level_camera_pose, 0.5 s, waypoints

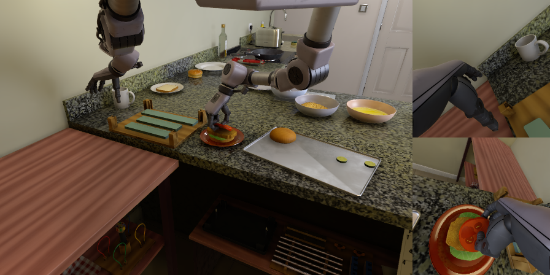R 50 480 985, 17 98 8, -88 18 -44, 3, tips 16 34 108, 22 61 110, 5 43 71, -11 40 64, -27 38 57. L -404 367 1066, -21 97 8, 84 22 -49, 96, tips 15 12 123, 26 -105 124, 5 -106 125, -16 -106 122, -40 -102 103. Base. Camera 530, 0 47 88, 100 1 0
R513620496517598508412518456003t500500500i500500500m500500500r500500500l500500500 L399592516479597508584522451096t500500500i500500500m500500500r500500500l500500500 B500500500

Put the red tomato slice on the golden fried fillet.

R510621495505600503411506455013t500491501i501504498m500500504r500500501l500500501 L399592517
